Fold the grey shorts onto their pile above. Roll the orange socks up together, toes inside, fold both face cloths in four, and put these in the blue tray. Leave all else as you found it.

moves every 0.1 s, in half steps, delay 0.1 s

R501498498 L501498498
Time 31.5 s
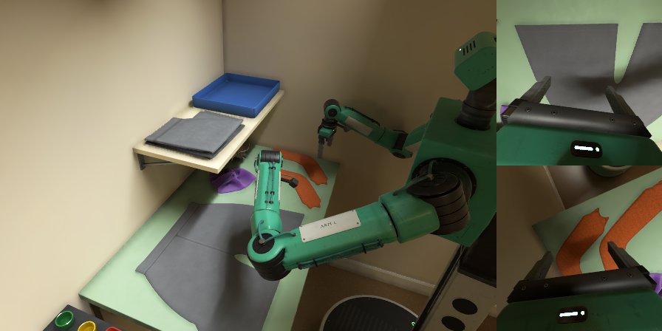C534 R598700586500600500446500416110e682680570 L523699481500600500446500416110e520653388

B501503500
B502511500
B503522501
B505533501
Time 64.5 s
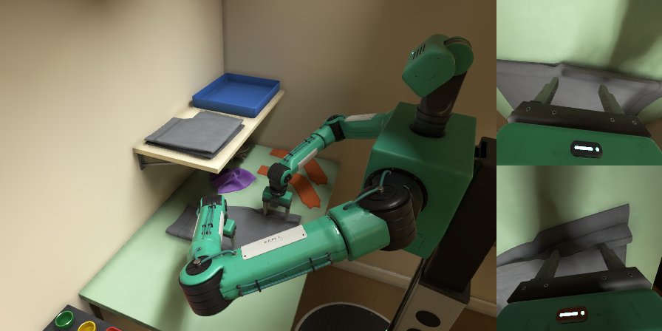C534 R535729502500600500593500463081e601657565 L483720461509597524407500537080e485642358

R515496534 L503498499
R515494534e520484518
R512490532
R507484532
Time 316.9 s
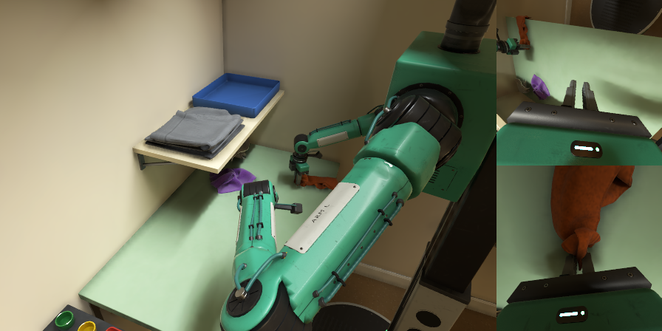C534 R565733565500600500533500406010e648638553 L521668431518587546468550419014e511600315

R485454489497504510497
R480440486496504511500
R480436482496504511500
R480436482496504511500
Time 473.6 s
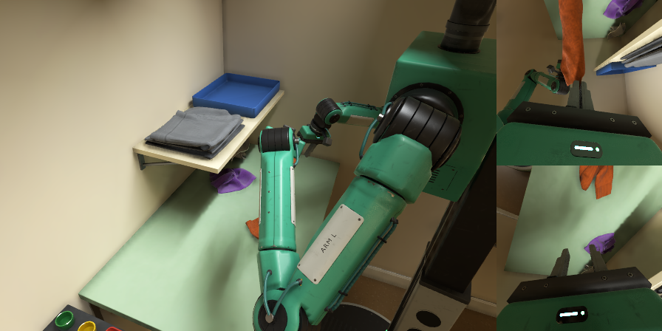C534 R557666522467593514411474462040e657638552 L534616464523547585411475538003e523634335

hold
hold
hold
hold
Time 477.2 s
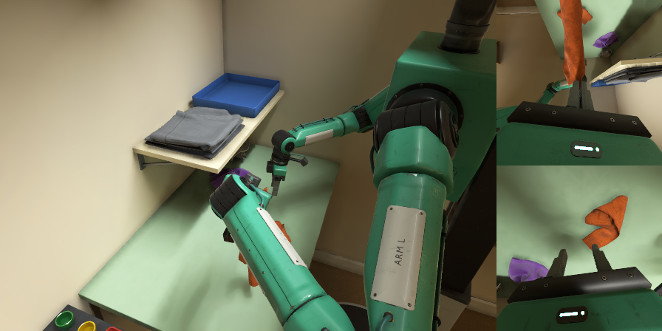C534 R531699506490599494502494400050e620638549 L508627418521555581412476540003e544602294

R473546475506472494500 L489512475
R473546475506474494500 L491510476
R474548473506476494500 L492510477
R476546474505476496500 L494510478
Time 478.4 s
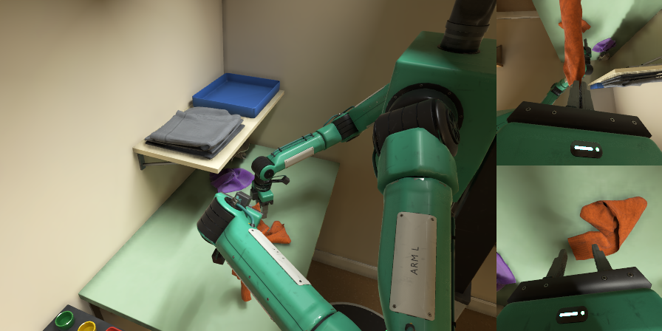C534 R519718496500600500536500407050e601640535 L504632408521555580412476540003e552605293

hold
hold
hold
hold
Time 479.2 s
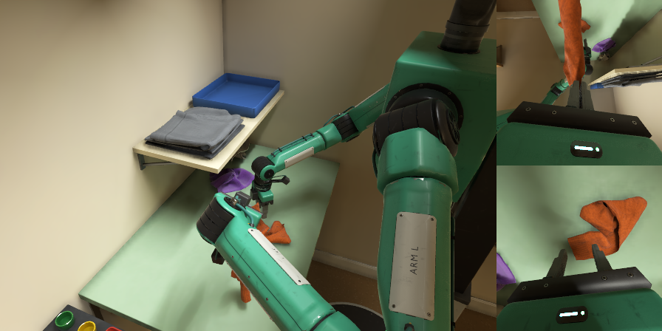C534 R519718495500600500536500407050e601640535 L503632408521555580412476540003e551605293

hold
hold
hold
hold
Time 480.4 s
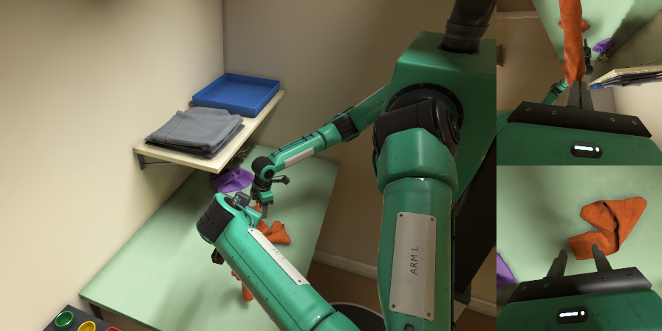C534 R519718495500600500536500407050e601640535 L503632408521555580412476540003e551605293

hold
hold
hold
hold
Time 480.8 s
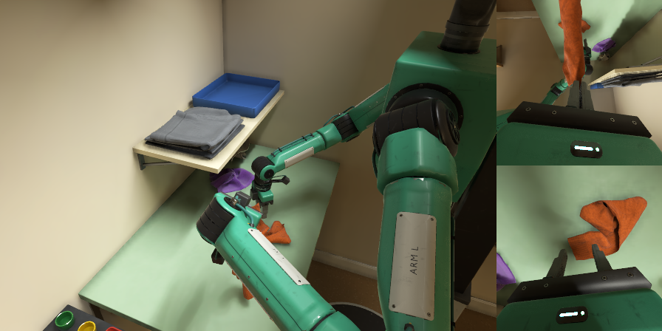C534 R519718495500600500536500407050e601640535 L503632408521555580412476540003e551605293

hold
hold
hold
hold
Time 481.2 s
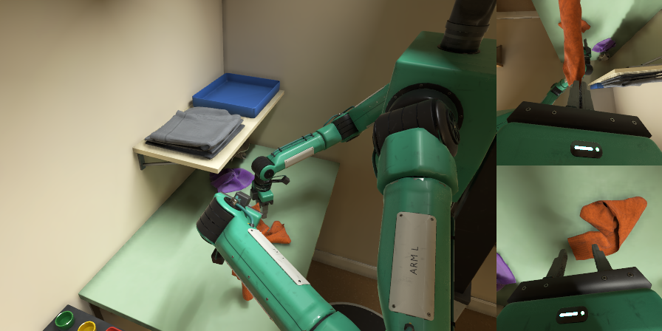C534 R519718495500600500536500407050e601640535 L503632408521555580412476540003e551605293

hold
hold
R499504497
R496512491
R492522486
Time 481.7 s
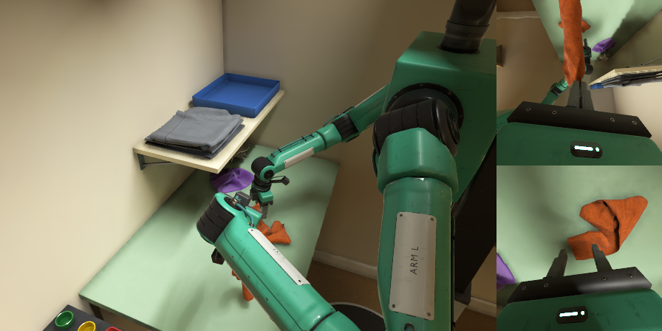C534 R519719495500600500536500407050e601640534 L503632409521555580412476540003e551605293

R490530485
R492534486
R494536490
R499536495
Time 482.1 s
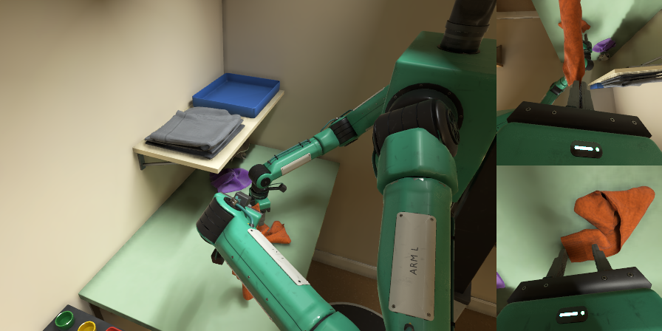C534 R516726492500600500536500407050e598641529 L503632408521555580412476540003e551605293

R501536498
R502528501e489500487
R502518501
hold
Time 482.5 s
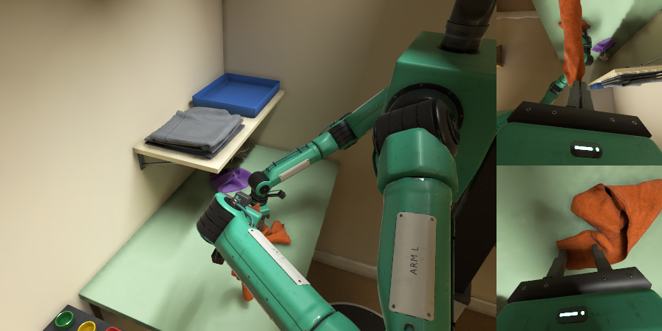C534 R516733491500600500536500407050e596642525 L503632408521555580412476540003e551605293

hold
hold
hold
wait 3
R503506502500500500497
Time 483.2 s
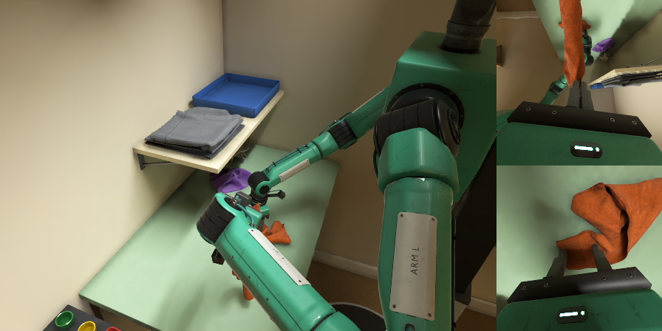C534 R516733491500600500536500407050e596642525 L503632408521555580412476540003e551605293

hold
R504506500500500500497
hold
R504506500500500500497
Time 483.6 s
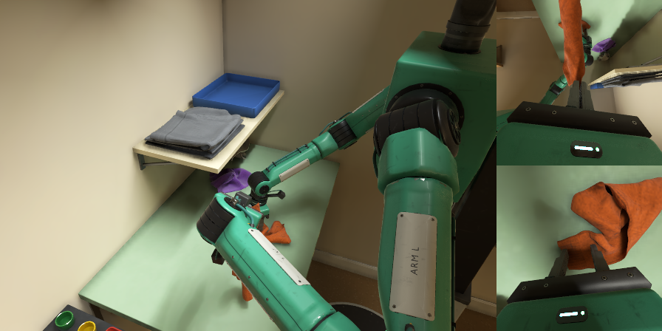C534 R516733491500600500536500407045e596642525 L503632408521555580412476540003e551605293

hold
R503506502500500500497
hold
R503506502500500500497
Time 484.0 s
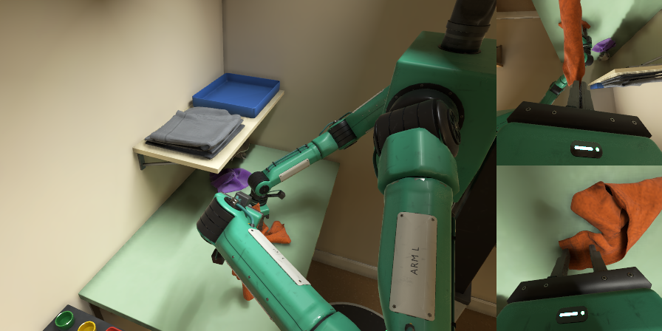C534 R516733491500600500536500407039e596642525 L503632408521555580412476540003e551605293

hold
R504506500500500500497
hold
R506506501500500500497
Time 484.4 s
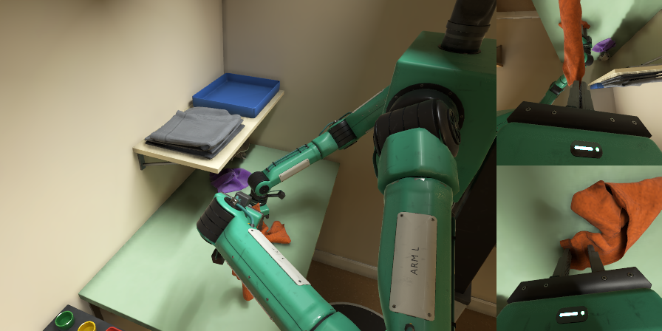C534 R516733491500600500536500407034e596642525 L503632408521555580412476540003e551605293

hold
R506506501501500498497
hold
R505506503500500500497
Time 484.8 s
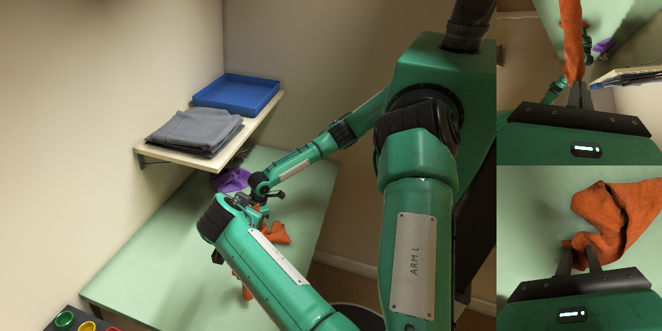C534 R516733491500600501536501407029e596642525 L503632408521555580412476540003e551605293

hold
R505506503498500499497
hold
R504506500501500498497
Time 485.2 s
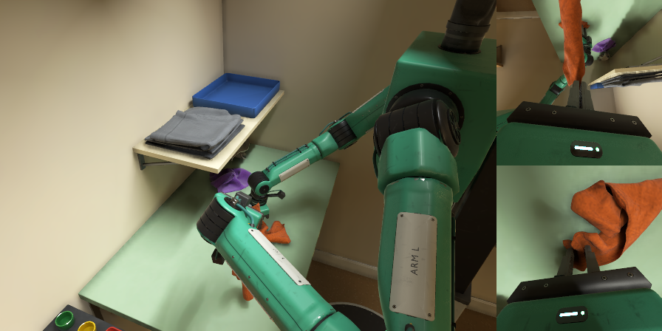C534 R516733491500600500536500407023e596642525 L503632408521555580412476540003e551605293

hold
R506506501500500500497
hold
R506506501500500500497
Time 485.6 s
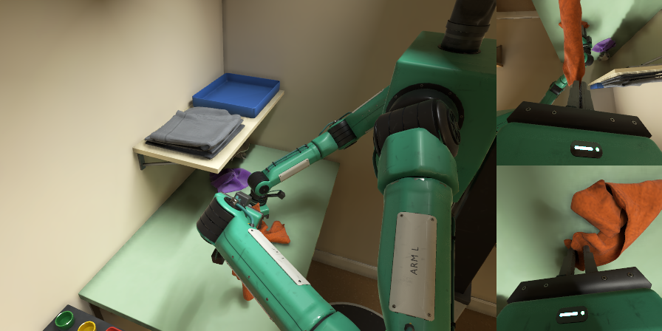C534 R516733491500600500536500407018e595642525 L503632408521555580412476540003e551605293

hold
R504506500500500500497
hold
R506506501498500499497
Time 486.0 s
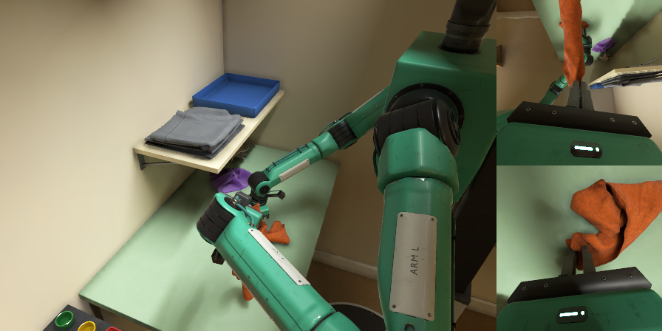C534 R516733491499600500536501407013e596642525 L503632408521555580412476540003e551605293

hold
R506508501501500498497
hold
R506506501500500500497
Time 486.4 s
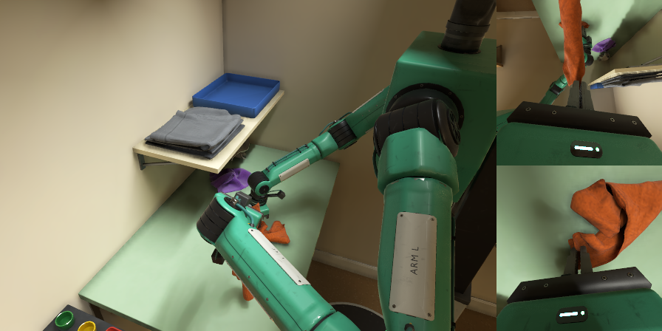C534 R516733491500600501536501407006e596642525 L503632408521555580412476540003e551605293

hold
hold
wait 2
R504506500501500498506
hold
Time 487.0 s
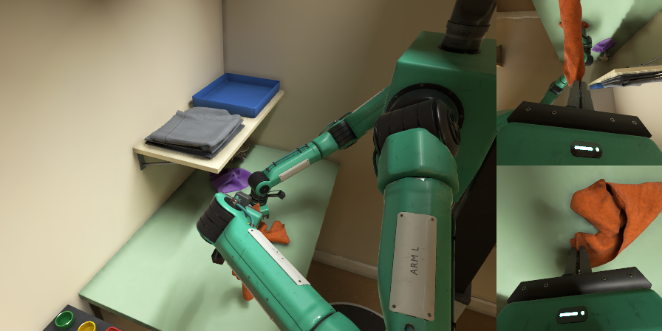C534 R516733491499600500536500407004e596642525 L503632408521555580412476540003e551605293

hold
hold
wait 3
R507494500499500502500
R510480499
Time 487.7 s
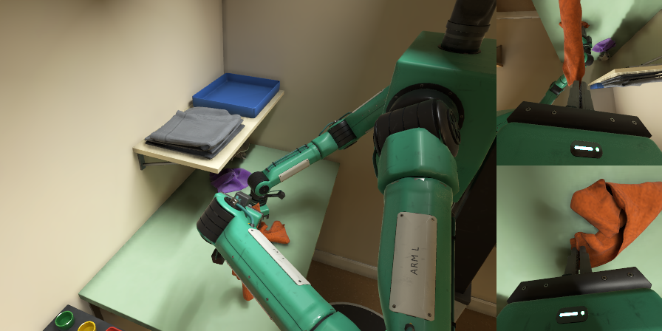C534 R516733491500600501536501407004e595642524 L503632408521555580412476540003e551605293

R513458498498500503500
R514442496497500505500
R516436496497498505500
R516436496497500505500
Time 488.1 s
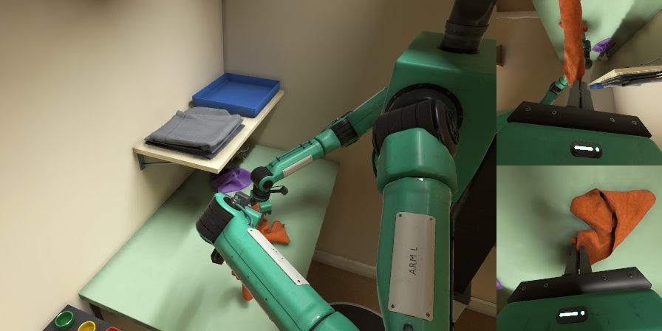C534 R518725491497600499536500407004e600642530 L503632409521555580412476540003e551605293

R515438497496504507500
R518440497495508509500
R522440499494512510500e529494533
R524442502494512510500
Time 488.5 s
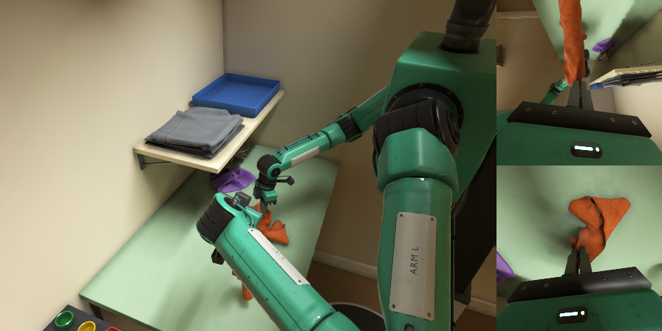C534 R521712490492600497534500406004e605641537 L503632408521555580412476540003e551605293

R527442506494512510500
R529444505494512510500
R528444507495512513500
R529444510495512513500
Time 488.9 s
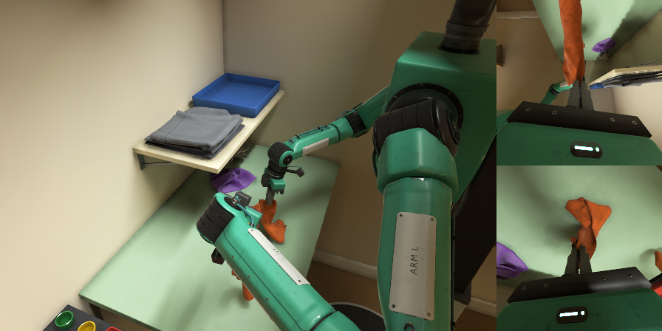C534 R526700491484598494525498403004e614639544 L503632409521555580412476540003e551605293

R530446513494512510500
R529446514494512510500
R526444515494512510500
R525444517493512512500
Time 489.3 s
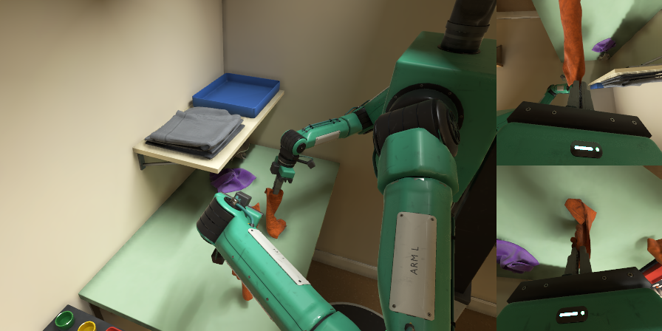C534 R531688493474596492516496401004e623638549 L503632408521555580412476540003e551605293

R522444517493512512500
R519442520495512513500
R515440522497514512500
R513442521502514513500e521484519
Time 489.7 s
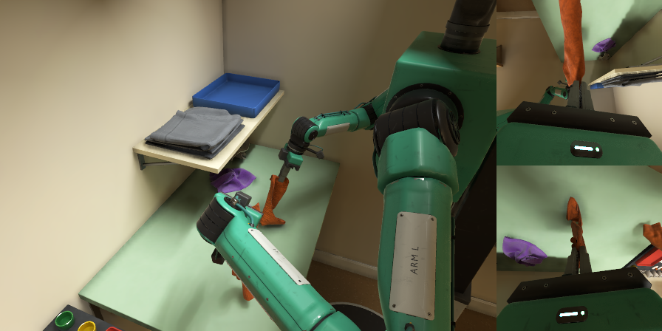C534 R536676497465593490508493401004e632636554 L503632409521555580412476540003e551605293

R512442523504514514500e518484517
R513444526504516514500e519486515
R513444526504516514500
R513442526506514513500
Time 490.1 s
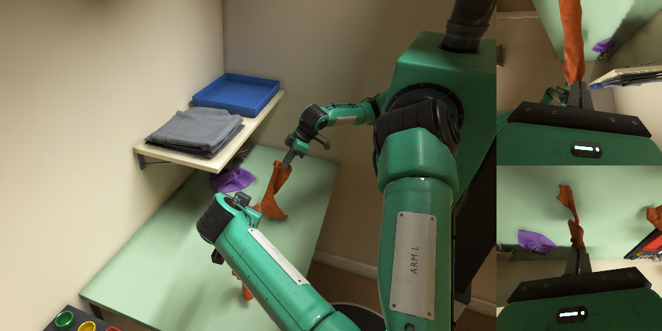C534 R538664502456589496497494400004e636633558 L503632408521555580412476540003e551605293

R515444527506514513500
R514444529506516513500
R514444529505516512500
R513444530504514514500
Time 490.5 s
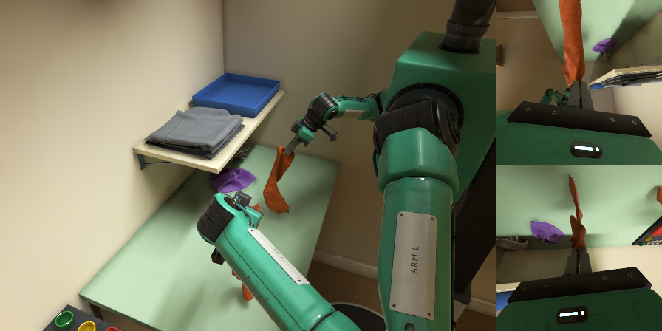C534 R540652507447585505487498401004e640630560 L503632409521555580412476540003e551605293

R514446531504514514500
R516446532506514513500
R516446532506516513500
R516446532506516513500
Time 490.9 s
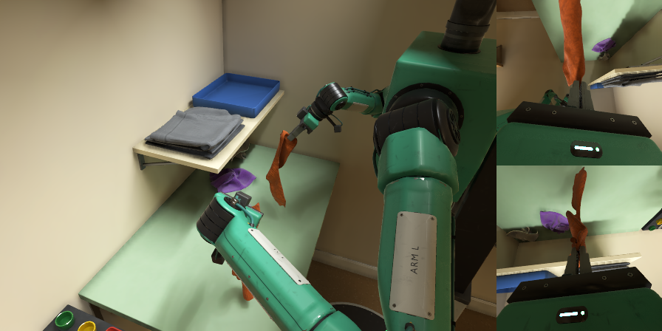C534 R543640514441579514477499403004e643627563 L503632409521555580412476540003e551605293

R516448532505514512500
R514450531505514512500e511478518
R510460527504510509500e506482513
R506474517503508506500e502490508
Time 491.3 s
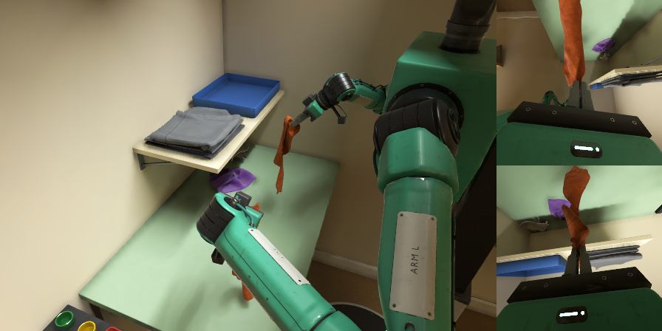C534 R546629521436573523466500406004e645624566 L503632409521555580412476540003e551605293

R504488509e501498503
hold
hold
hold
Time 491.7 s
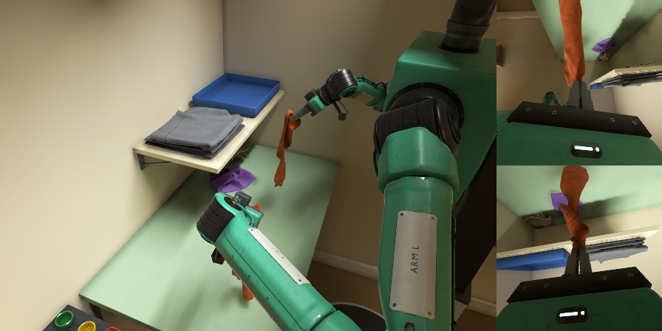C534 R546626523435571526463500407004e646622567 L503632409521555580412476540003e551605293

hold
hold
hold
hold
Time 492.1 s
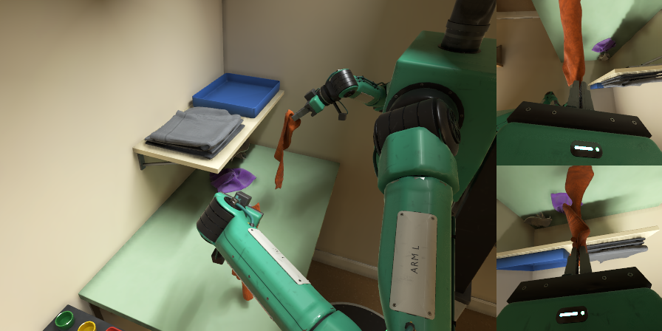C534 R546626523435571526463501407004e646622567 L503632409521555580412476540003e551605293

hold
hold
hold
hold
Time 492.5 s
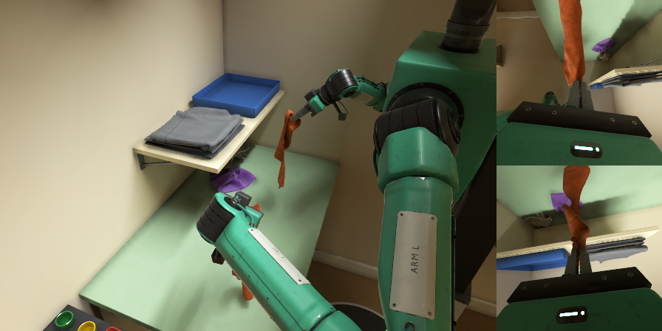C534 R546626523435571526463501407004e646622567 L503632409521555580412476540003e551605293

hold
hold
hold
hold
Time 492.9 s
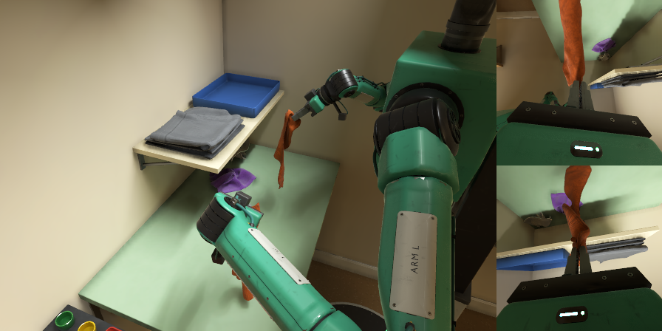C534 R546626523435571526463501407004e646622567 L503632409521555580412476540003e551605293

hold
hold
hold
hold
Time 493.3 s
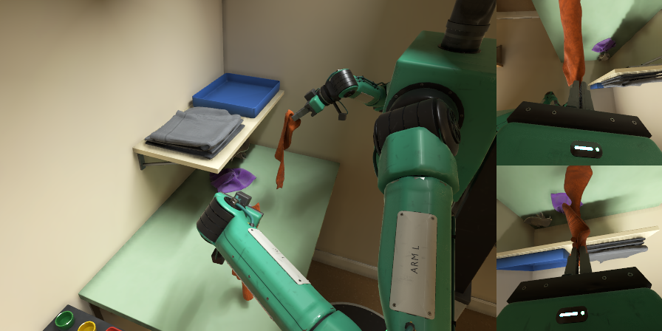C534 R546626523435571526463501407004e646622567 L503632409521555580412476540003e551605293

hold
hold
L506508506499500502500
L508520509496500502500
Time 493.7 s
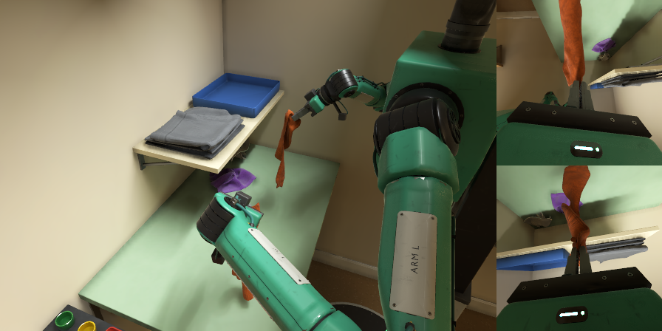C534 R546626523435571526463501407004e646622567 L503632409521555580412476540003e551605293

L509532517495500501500
L510542522495500501500
L513544526495500501500
L513544526494500503500
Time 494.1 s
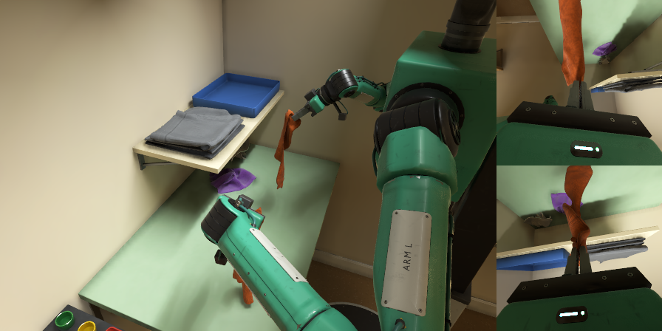C534 R546626523435571527463501407004e646622567 L505639412521558579412476541003e548605294

L513544526495500504500
L514542529496500502500
L514542531495500501500e485532522
L513542530494500503500
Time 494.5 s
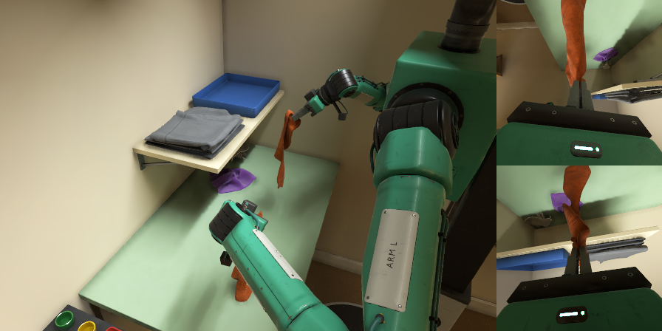C534 R546626523435571526463501407004e646622567 L507649418520561577413476542003e544607296

L513542530494500503500
L512540532495500501500
L512540535495500501500
L512538535495500501500
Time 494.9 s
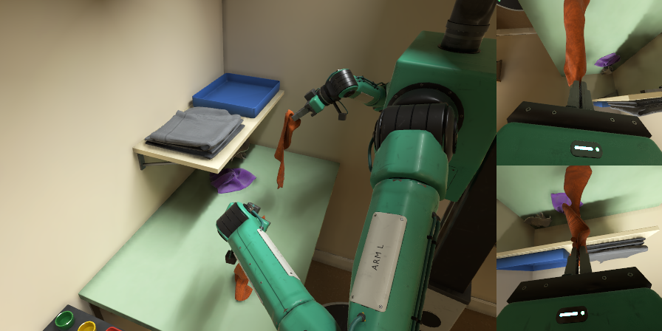C534 R546626523435571527463501407004e646623567 L509658425519565574413476543003e542615302

L513538533496500502500
L512538532495500504500
L512538535494498503500
L512540535495500501500
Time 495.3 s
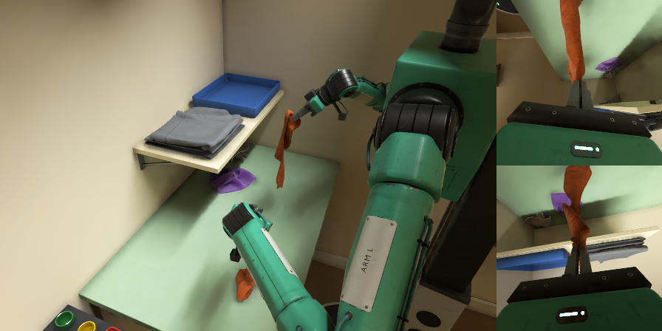C534 R546626523435571526463501407004e646623567 L511667432518568571413476544003e541624309

L512540535495500501500
L513538533494500503500
L513538533
L513538533496500502500
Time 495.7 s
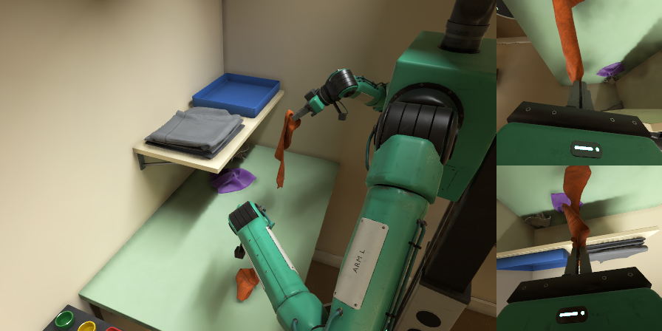C534 R546626523435571526463501407004e646623567 L513676440517571568414477545003e542633317

L513540533494500503500
L513538533494500503500
L513540533495500501500
L513540533495500501500
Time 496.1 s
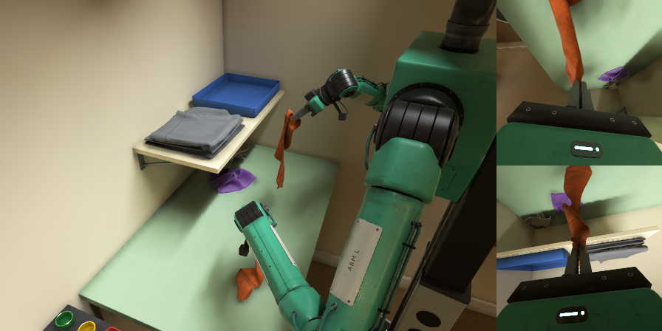C534 R546626523435571526463501407004e646623567 L516684447516574566414477546003e543640325

R503498499 L513540533494500503500
L516538532495500504500
L515536534496500502500
L515538534495500501500
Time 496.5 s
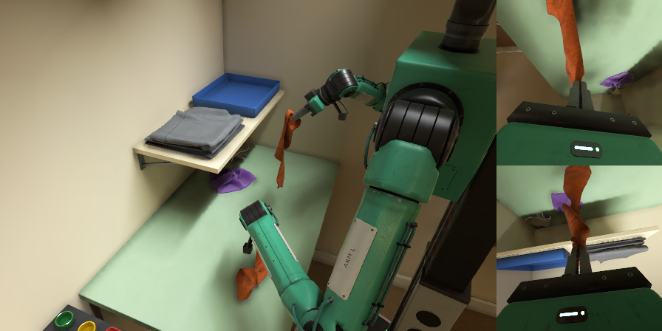C534 R546626524435571526463501407004e646622567 L518693455514576563414478547003e545646334

L513538533494500503500
L513538533494500503500
L513536533494500503500
L517536535495500501500
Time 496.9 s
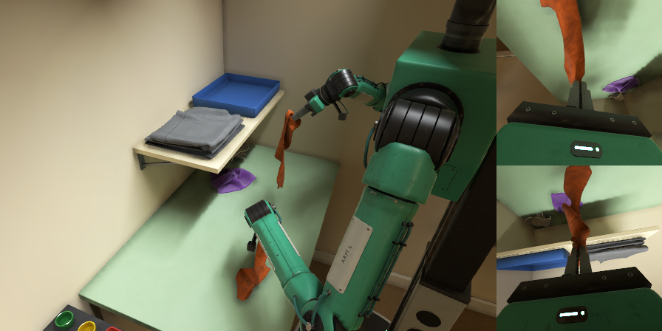C534 R546626524435571526463500407004e646622567 L521702462513579560415478548003e547651343

L516536537495500501500
L514534536495500504500
L513532538495500504500
L516534537495500501500
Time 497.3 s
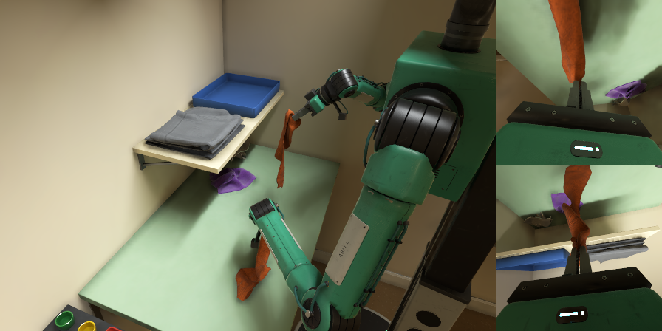C534 R546626524435571526463500407004e646622567 L524710470512582556415479549003e549655352

L515534539495500501500
L513532538496498502500e501512547
L512530539496498502500
L515530539496500502500
